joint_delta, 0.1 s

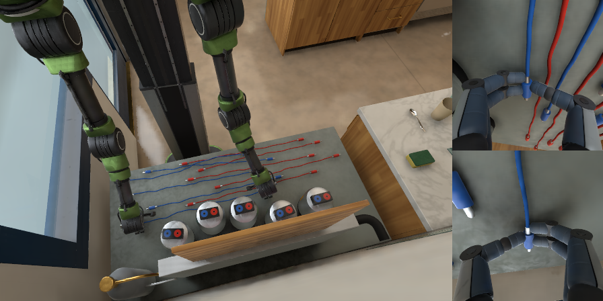R joints -2 17 34 -11 -86 4, 420 -253 5, 9 -17 -98, 99 11 8, 6, tips 0 -11 126, 12 11 130, -12 13 130. L joints 23 8 46 -17 -88 -6, 346 391 3, 5 19 -98, -99 -11 -7, 7, tips 0 11 126, 12 -11 130, -12 -13 130. Torso joints 821. Base. Camera 727 169 1250, -46 4 -89, 15 99 -3

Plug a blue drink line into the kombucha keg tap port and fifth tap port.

R482429684513401490494t500514491i500488492m500486492 L485427661510423488493t500486491i500512493m500514492 B500500500
